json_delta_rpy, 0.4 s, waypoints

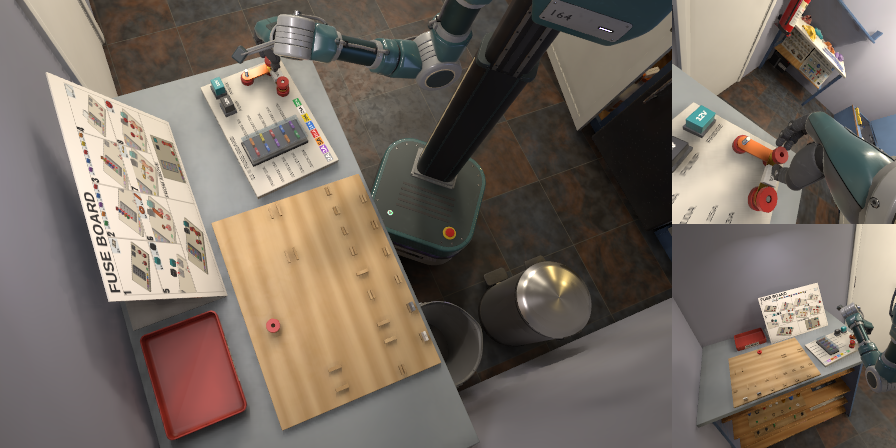R 149 -529 68, -1 0 -100, -74 -67 1, 28, tips 13 25 124, 25 66 125, 6 69 126, -10 43 56, -22 42 51. Base. Camera 796 -244 1045, -32 -2 -95, -31 95 8

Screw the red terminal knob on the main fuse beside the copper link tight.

{"arm": {"position": {"x": -2.4, "y": 0.4, "z": 0.4}, "rotation": {"roll": 0.2, "pitch": -0.2, "yaw": 48.1}, "grip": 0.40, "thumb": {"thumb_x": 0.5, "thumb_y": -4.6, "thumb_z": 0.0}, "index": {"index_x": -1.1, "index_y": 7.8, "index_z": 0.0}, "middle": {"middle_x": 0.0, "middle_y": 4.9, "middle_z": -1.2}, "ring": {"ring_x": 0.1, "ring_y": -2.6, "ring_z": 5.5}, "little": {"little_x": 0.8, "little_y": -2.0, "little_z": 5.0}}}
